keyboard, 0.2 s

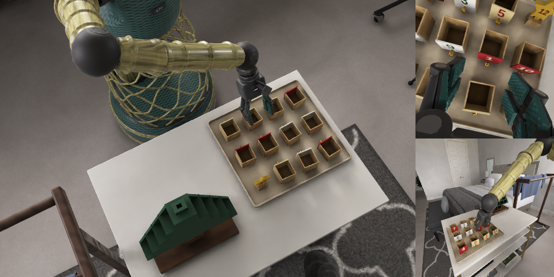R 86 1376 710, 20 90 -39, -89 0 -46, 66. Base. Camera 1491, -6 91 41, 100 6 0

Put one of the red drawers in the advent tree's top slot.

> d8 f16 s23 x1
